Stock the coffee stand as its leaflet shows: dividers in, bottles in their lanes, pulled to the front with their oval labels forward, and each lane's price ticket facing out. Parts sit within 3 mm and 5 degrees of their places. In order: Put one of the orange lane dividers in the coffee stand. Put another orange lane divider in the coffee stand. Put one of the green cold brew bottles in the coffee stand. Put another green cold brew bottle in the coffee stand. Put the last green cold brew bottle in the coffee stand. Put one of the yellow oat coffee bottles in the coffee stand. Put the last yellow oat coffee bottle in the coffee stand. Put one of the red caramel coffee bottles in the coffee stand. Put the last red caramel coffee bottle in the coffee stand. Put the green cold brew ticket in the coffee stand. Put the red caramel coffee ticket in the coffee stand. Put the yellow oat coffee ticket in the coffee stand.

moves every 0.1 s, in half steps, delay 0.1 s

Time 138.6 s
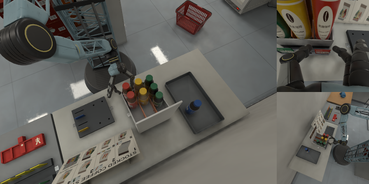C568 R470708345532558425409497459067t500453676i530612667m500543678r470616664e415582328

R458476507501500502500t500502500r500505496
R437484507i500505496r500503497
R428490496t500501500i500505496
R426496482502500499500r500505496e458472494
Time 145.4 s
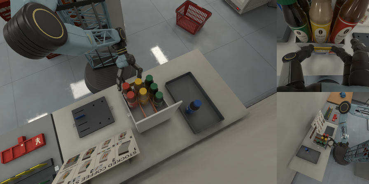C568 R485700353530564429409497459053t500460676i530596676m500536678r470595676e429573328

R502518499
R500510500
hold
hold
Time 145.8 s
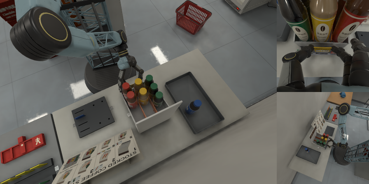C568 R485703353531564429409498458053t500460676i530596676m500536678r470595676e430576329

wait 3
R500504500
R501508502499498498500
R501510502
R502510499
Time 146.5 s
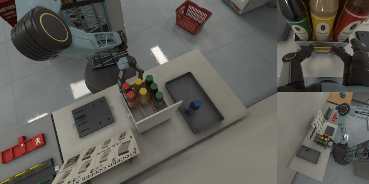C568 R486704353531563429409498458053t500460676i530596676m500536678r470595676e430577329

R500512494
R500512494
R499510498
R500506503
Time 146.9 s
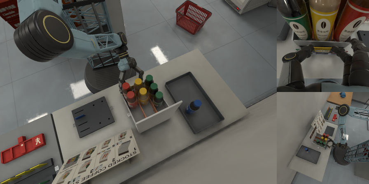C568 R486707352532563429409498458053t500460676i530596676m500536678r470595676e431579329

R500504503
hold
hold
Rt500505499m500493499
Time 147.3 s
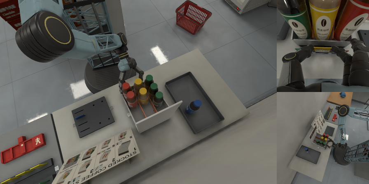C568 R486708352532563429409498458053t500460676i530596676m500537678r470595676e431580329

Rt500502500m500498500
Rt500499500m500501500
hold
Rt500498500
Rm500500499
Rt500496500m500503500
Rt500495500m500504500
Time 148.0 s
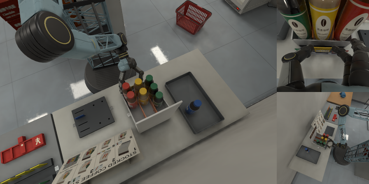C568 R486708352532563429409498458057t500459676i530596676m500539678r470595676e431580329

Rt500495500m500503500
Rt500495500m500501500
Rt500496500
hold
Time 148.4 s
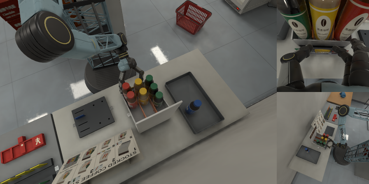C568 R486708352532563429409498458064t500454676i530596676m500542678r470595676e431580329

hold
hold
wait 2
R500486500t500497500i500508496m500503500r500509496
R498470501t500493500i500517490m500507500r500517491
